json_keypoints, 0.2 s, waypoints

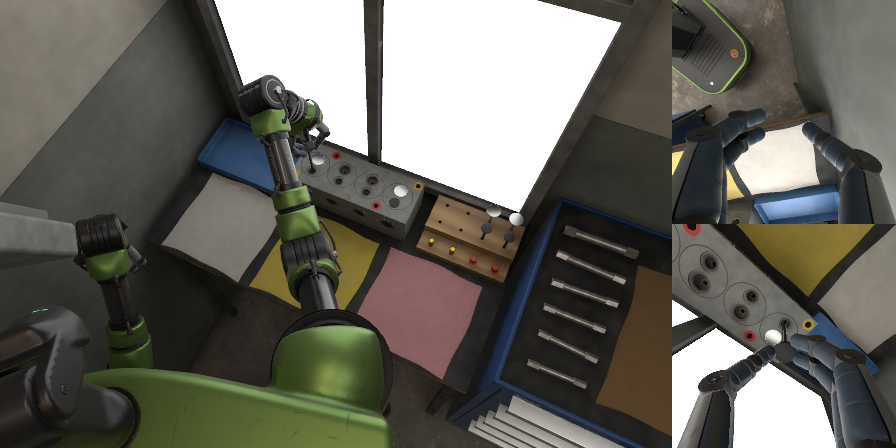R 691 -165 215, 3 1 -100, -27 96 0, 17, tips 0 -18 145, 12 15 146, -12 17 147. L 469 269 164, 0 0 -100, 76 64 0, 40, tips 0 29 146, 12 -28 147, -12 -28 147. Base. Camera -28 -263 1247, 44 4 -90, -6 -100 -7
{"right": {"points": [688.1, -166.4, 334.9, 696.3, -182.9, 214.9, 686.4, -147.4, 215.0], "thumb": [0.0, -18.0, 145.3], "index": [11.5, 15.3, 146.2], "middle": [-11.5, 16.7, 147.3]}, "left": {"points": [468.5, 268.8, 283.6, 491.5, 288.1, 163.6, 445.6, 249.4, 163.7], "thumb": [0.0, 29.1, 145.6], "index": [11.5, -28.0, 146.6], "middle": [-11.5, -28.0, 146.6]}, "base": [0.0, 0.0, 0.000]}

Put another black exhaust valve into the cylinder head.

{"right": {"points": [684.8, -167.5, 328.0, 693.6, -175.3, 208.1, 687.4, -154.6, 208.2], "thumb": [0.0, -9.7, 143.2], "index": [11.5, 10.3, 144.4], "middle": [-11.5, 7.7, 144.0]}, "left": {"points": [468.6, 268.7, 283.6, 491.5, 288.1, 163.6, 445.7, 249.5, 163.6], "thumb": [0.0, 28.9, 145.9], "index": [11.5, -27.8, 146.9], "middle": [-11.5, -27.8, 146.9]}, "base": [-0.1, -0.2, 0.000]}
